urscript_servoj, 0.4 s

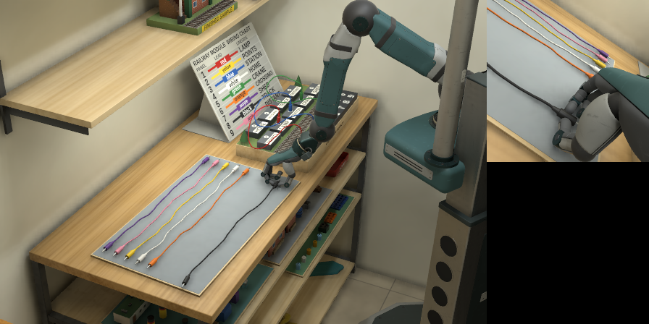R joints -48 50 122 -32 21, 373 384 824, -11 20 -97, 86 52 0, 2, tips 17 33 106, 19 58 108, 6 43 74. Torso joints 697. Base. Camera -1200 1541 2102, 71 -47 -52, -55 -84 0
servoj([-0.8338, 0.8745, 2.1361, -0.5519, 0.3697])
rq_move(249)
set_thumb([0.017, 0.033, 0.106])
set_index([0.019, 0.058, 0.108])
set_middle([0.006, 0.043, 0.074])
set_torso([0.697])
set_base([0.000, 0.000, 0.0000])

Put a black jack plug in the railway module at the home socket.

servoj([-0.8500, 0.8632, 2.1100, -0.4911, 0.0348])
rq_move(254)
set_thumb([0.017, 0.035, 0.105])
set_index([0.019, 0.056, 0.107])
set_middle([0.006, 0.043, 0.071])
set_base([0.000, 0.000, -0.0002])
